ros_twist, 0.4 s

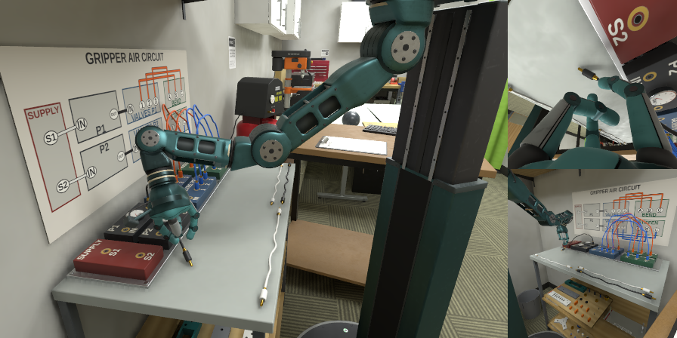R 558 -63 927, -19 -10 -98, -3 -99 11, 29, tips 0 30 106, 17 10 153, -17 10 153. Base. Camera 588 579 1350, -29 -89 -36, -95 31 0

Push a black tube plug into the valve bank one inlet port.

twist: {linear: {x: 0.010, y: 0.026, z: 0.002}, angular: {x: 0.10, y: 0.09, z: 0.00}}
gripper: {position: 0.029}
thumb: {thumb_x: 0.000, thumb_y: 0.000, thumb_z: 0.000}
index: {index_x: 0.000, index_y: 0.000, index_z: 0.000}
middle: {middle_x: 0.000, middle_y: 0.000, middle_z: 0.000}
cmd_vel: {linear: {x: 0.000, y: 0.000}, angular: {z: 0.000}}
